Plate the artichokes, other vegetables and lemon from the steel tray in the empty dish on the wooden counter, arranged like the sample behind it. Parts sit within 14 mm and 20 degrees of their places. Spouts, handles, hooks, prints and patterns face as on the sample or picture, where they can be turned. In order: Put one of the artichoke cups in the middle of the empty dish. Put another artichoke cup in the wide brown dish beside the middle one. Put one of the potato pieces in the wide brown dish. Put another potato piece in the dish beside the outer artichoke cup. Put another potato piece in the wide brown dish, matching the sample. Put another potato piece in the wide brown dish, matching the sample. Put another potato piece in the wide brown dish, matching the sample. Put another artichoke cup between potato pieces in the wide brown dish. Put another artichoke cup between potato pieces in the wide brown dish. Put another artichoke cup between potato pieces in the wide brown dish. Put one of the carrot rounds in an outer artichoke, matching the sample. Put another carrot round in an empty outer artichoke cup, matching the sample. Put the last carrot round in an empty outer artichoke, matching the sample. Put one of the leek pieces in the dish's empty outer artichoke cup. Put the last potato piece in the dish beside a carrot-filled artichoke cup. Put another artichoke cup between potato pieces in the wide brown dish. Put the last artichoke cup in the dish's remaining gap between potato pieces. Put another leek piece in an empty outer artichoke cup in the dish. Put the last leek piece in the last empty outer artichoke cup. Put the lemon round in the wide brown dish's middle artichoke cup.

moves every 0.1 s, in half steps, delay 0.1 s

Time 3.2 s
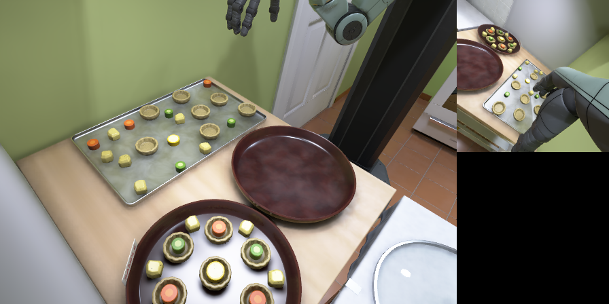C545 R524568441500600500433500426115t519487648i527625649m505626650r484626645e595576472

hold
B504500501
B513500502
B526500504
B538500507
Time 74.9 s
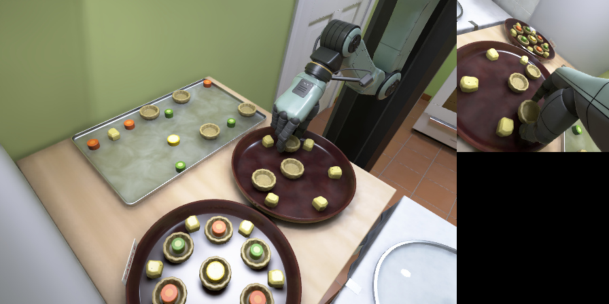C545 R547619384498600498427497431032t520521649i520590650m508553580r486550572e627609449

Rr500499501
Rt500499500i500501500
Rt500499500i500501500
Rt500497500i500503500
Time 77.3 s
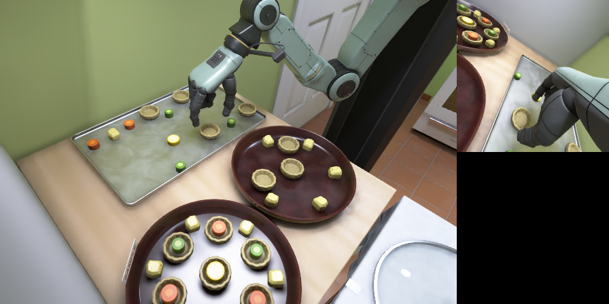C545 R495610394498600498417497445046t519511649i519601650m508552589r486549580e587603435

hold
hold
R503522500
R503542500
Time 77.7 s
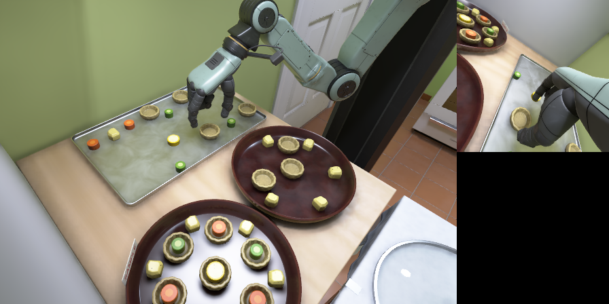C545 R495611394497600498417496445046t519511649i519601650m508552589r486549580e587603435

R501544498
R500534500t500502500i500499500
R500524500t500505500i500495500
R500512500
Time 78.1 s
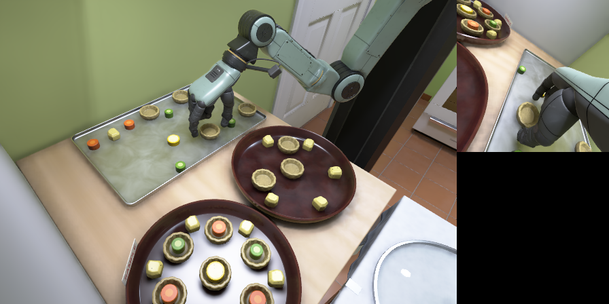C545 R495619393497600498417496445046t519511649i519601650m508552589r486549580e592605437

R500504500t500505500i500495500
Rt500504500i500495500
Rt500504500i500495500
Rt500504500i500495500
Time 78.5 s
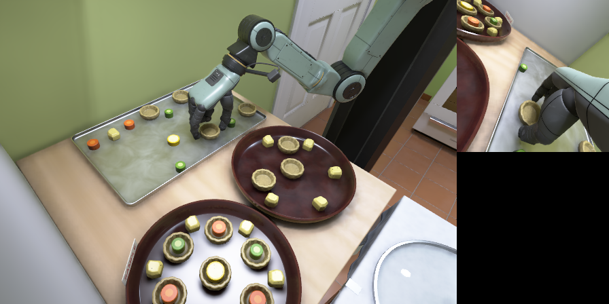C545 R495621394497600498417496445037t520517649i519595650m508552589r486549580e593605437

Rt500504500i500495500
Rt500499500i500498500
R500498500t500503499i500496499m500500499r500500499
R500480500t501505499i501495499m500500496r500500496
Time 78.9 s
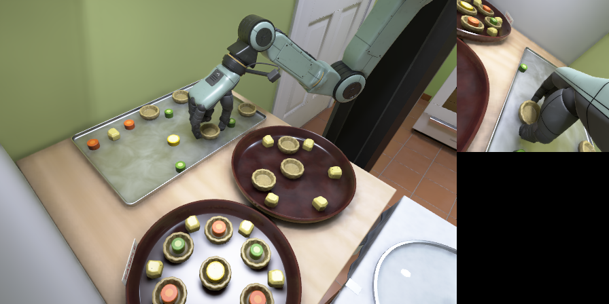C545 R495621394497600498417496445033t519519649i519591650m508552589r486549580e593605437

R502460497t501506499i501495499
R515446484m500500496r500500496
R530442470501496498500t500505500m500500496r500500497
R548452451501494498500m500500496r500501497
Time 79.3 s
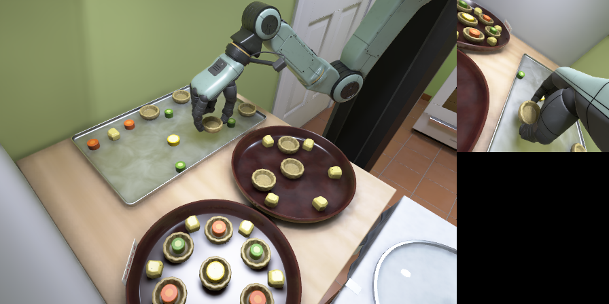C545 R498612391497600498417496445031t520521648i520589650m508553585r486549575e590604436

R562468437500494500500m500500496r500501497
R570482430500494500500
R571490428500494497500
R569496427500494497500
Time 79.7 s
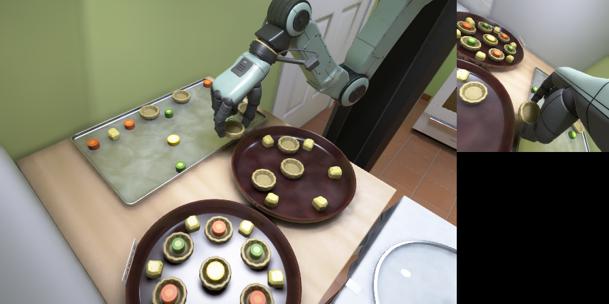C545 R511605377497600498419496441031t520521649i520589650m508553580r486550572e592604431

R568500429500494500500
R571502428500492500500
R571500428498492499500
R571504428498494499500
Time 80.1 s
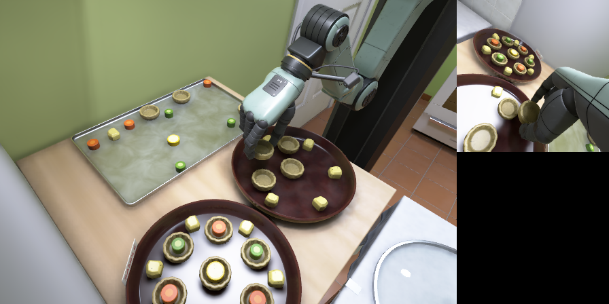C545 R527605361497600498422496437031t520521649i520589650m508553580r486550572e598605427

R570508430498494499500
R561514438498494499500
R550520448498494499500
R534524466498494499500
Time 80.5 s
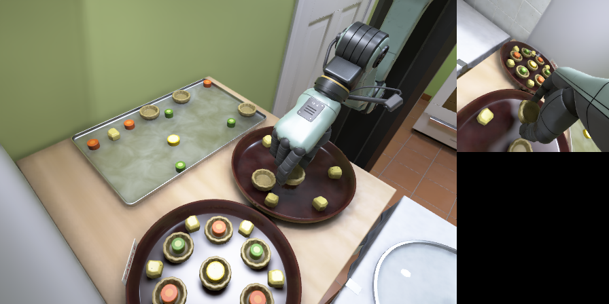C545 R541608346497600498425496434031t520521649i520589650m508553580r486550572e603605424

R516524482
R506516492500498500500
R503506500500498500500
hold
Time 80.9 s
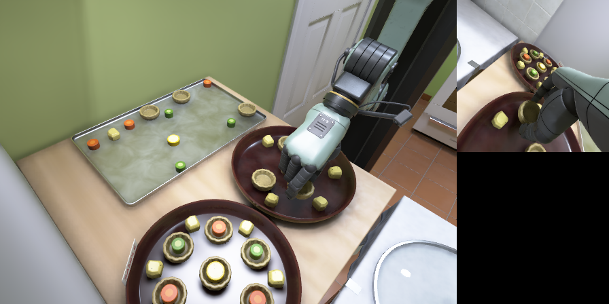C545 R545612343497600498427497432031t520521649i520589650m508553580r486550572e606606425

hold
hold
hold
R498518499
R497536498
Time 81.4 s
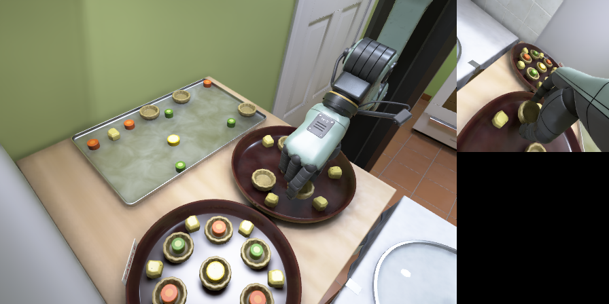C545 R545612343497600498427496432031t520521649i520589650m508553580r486550572e606606425

R498538499
R500528500t501504500i500497500
R502518501t500501500i500499500
R500508500t500499500i500501500
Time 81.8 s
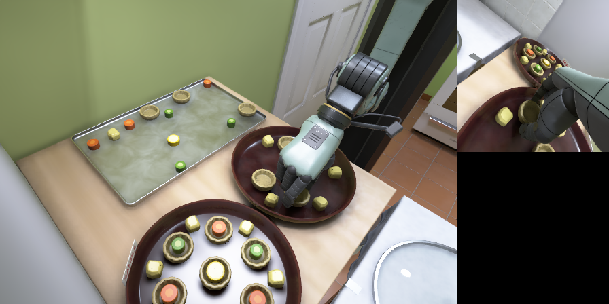C545 R545619342498600498427497432031t520521649i520589650m508553580r486550571e608607428

hold
Rt500499500i500501500
Rt500499500i500501500
Rt500497500i500503500
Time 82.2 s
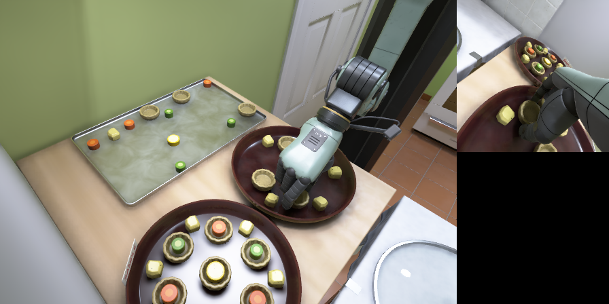C545 R545620342497600498427497432033t520519649i520591650m508553580r486550571e609607428

Rt500493500i500506500m500500503r500499502
Rt500495500m500500506r500499505
Ri500504500m500500507r500499506
R500496500m500500506r500500505
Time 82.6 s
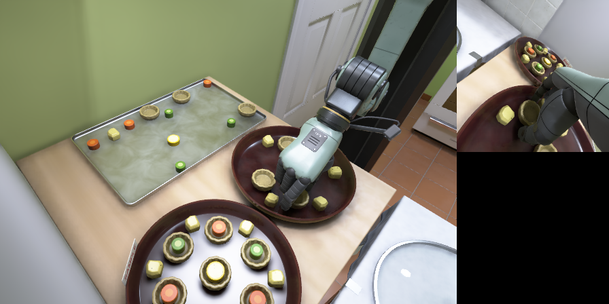C545 R545620342497600498427496432041t520514649i520596650m508552583r486549574e609607428

R500480500t500501500r500500503
R498460503
R484448521r500500501
R467448543502502501500t500498500i500502500m500500501
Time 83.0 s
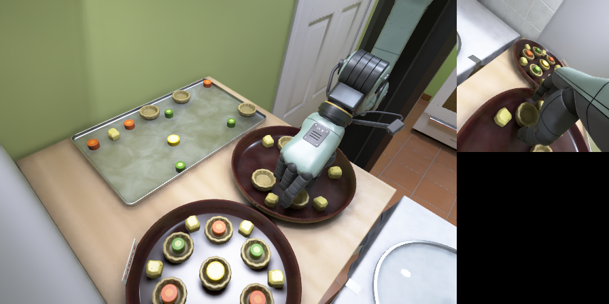C545 R544616343497600497427496432041t520514649i520597650m508552589r486548579e607607427

R448460564503502502500t500497500i500503500
R438476576506502502500
R432488581506504502500
R432496581503504502500
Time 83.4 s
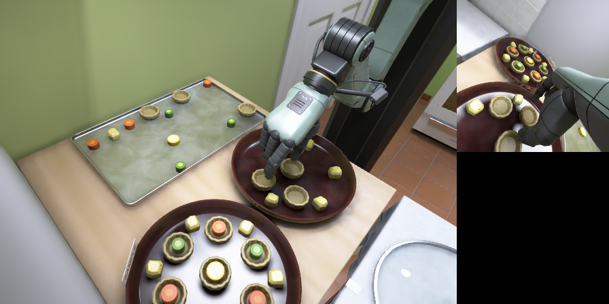C545 R534607356496600499426496432045t520512649i520600650m508552590r486549579e602606427

R433500583503502502500
R432500584505502504500
R432500581505502504500
R432500581505502504500
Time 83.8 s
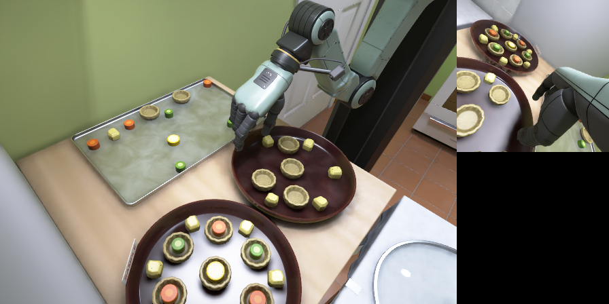C545 R519607374494600502425497434045t520512649i520600650m508552590r486549579e598606431

R433500583505504504500
R433500583505504504500
R432500581505502504500
R432500581505502504500
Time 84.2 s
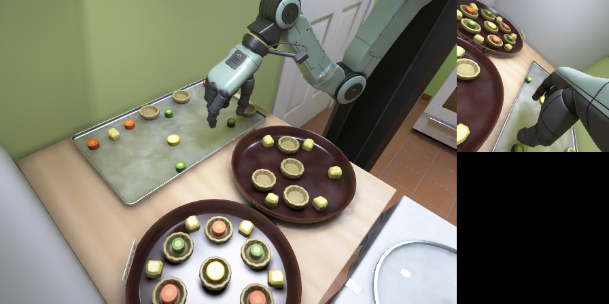C545 R504607393492600505424497435045t520512649i520600650m508552590r486549579e591604435

R433500583504504505500
R433500583504504505500
R433502583505502504500
R435504581505502504500
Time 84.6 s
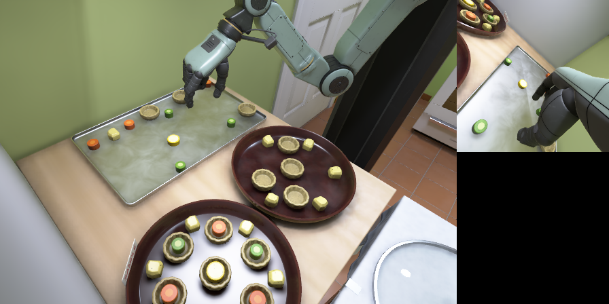C545 R488607412490599507423496437045t520512649i520600650m508552590r486549579e583602440

R440508575505504504500
R449510562
R465514541502502504500
R479518524504502505500
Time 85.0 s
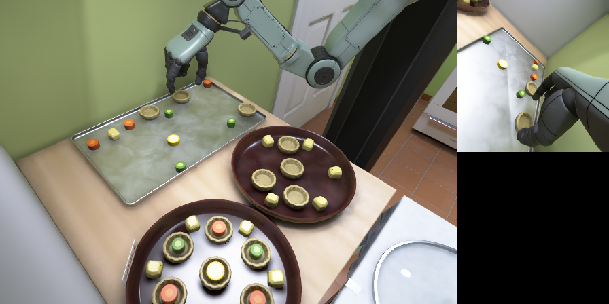C545 R475608428489599510422497438045t520512649i520600650m508552590r486549579e574598445

R491514511
hold
hold
hold
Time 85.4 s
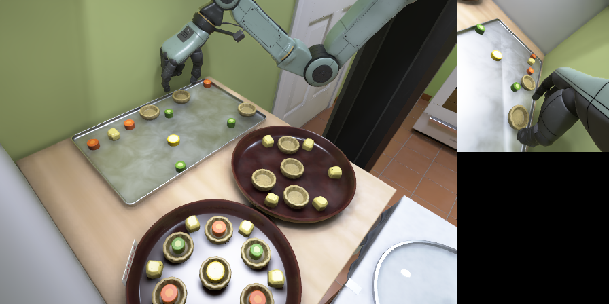C545 R472611432487598511421496438045t520512649i520600650m508552590r486549579e574598446

R501522498
R501542498
R501544498
R500534500500500500500t500502500i500498500
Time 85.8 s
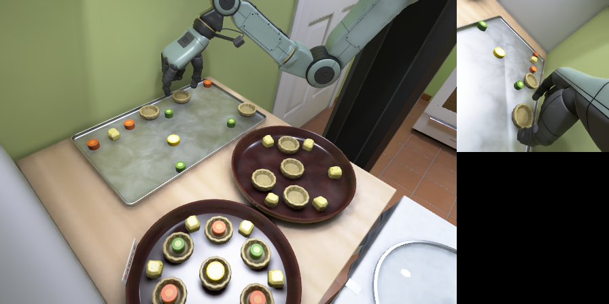C545 R472616432487598511421496438045t520512649i520600650m508552590r486549579e577599446

R500522500t500505500i500494500
R500510500
R500504500t500505500i500495500
Rt500504500i500495500
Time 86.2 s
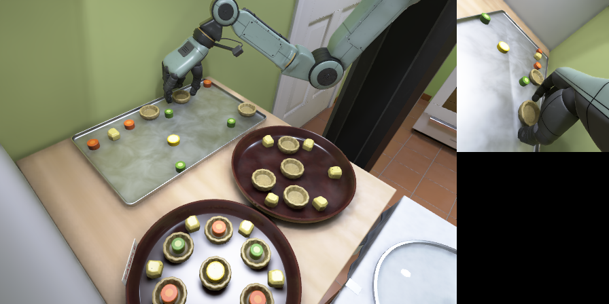C545 R472621431487598511421496438039t520516649i520596650m508552590r486549579e579600446

Rt500504500i500495500
Rt500504500i500495500
Rt500504500i500496500
Rt500501500i500499500
